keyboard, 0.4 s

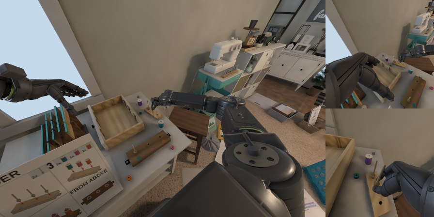R -71 529 553, -43 90 -7, -16 0 99, 6, tips 13 26 104, 15 50 106, 5 37 53, -8 34 48, -18 34 44. L -270 233 272, 49 87 9, 18 0 -98, 81, tips 13 10 103, 18 -89 104, 3 -90 105, -11 -90 102, -24 -88 86. Base. Head -34 44. Camera 604, 0 70 72, 100 0 0

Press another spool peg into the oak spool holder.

R> a3 r20 s83 q10 x6
